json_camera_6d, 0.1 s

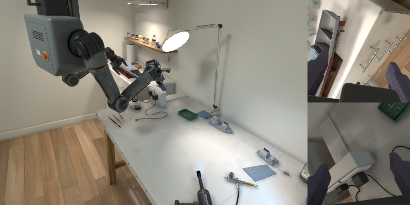R 70 -136 1418, 39 51 77, 8 81 -58, 94. L -275 -291 1696, 38 51 77, -57 79 -24, 94. Base. Camera 1496, 5 -90 -44
{"right": {"position": [0.070, -0.136, 1.418], "rotation": [0.918, -0.287, -0.274, 0.082, 0.813, -0.577], "gripper": 0.094}, "left": {"position": [-0.275, -0.291, 1.696], "rotation": [0.730, 0.342, -0.592, -0.566, 0.788, -0.242], "gripper": 0.094}, "base": [0.000, 0.000, 0.000]}

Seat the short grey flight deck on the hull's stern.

{"right": {"position": [0.070, -0.136, 1.418], "rotation": [0.918, -0.287, -0.273, 0.082, 0.813, -0.577], "gripper": 0.094}, "left": {"position": [-0.275, -0.290, 1.696], "rotation": [0.730, 0.342, -0.592, -0.565, 0.788, -0.243], "gripper": 0.094}, "base": [-0.016, -0.053, 0.018]}
